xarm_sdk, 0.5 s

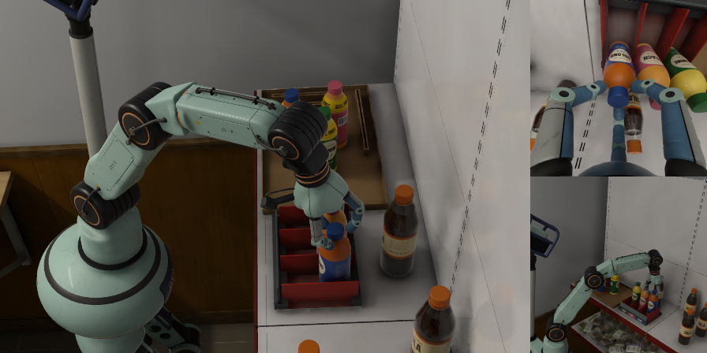R 477 -302 171, 24 1 -97, 40 91 11, 40, tips 0 -28 146, 24 14 146, -24 14 146. Base. Camera 393 -1190 1199, -3 71 -70, 100 -2 -6
arm.set_servo_cartesian([477.3, -302.3, 170.7, 173.7, 12.2, 154.8])
arm.set_gripper_position(240)
arm.move_thumb(0.0, -28.5, 146.3)
arm.move_index(24.3, 13.9, 146.4)
arm.move_middle(-23.9, 14.2, 146.0)
base.move(0.0, 0.0, 0.0)

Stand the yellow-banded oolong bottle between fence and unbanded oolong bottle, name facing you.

arm.set_servo_cartesian([476.9, -295.6, 201.4, 173.7, 12.2, 156.4])
arm.set_gripper_position(275)
arm.move_thumb(0.0, -31.4, 146.0)
arm.move_index(27.3, 15.9, 146.4)
arm.move_middle(-26.9, 15.1, 146.0)
base.move(-0.1, 0.0, 0.0)
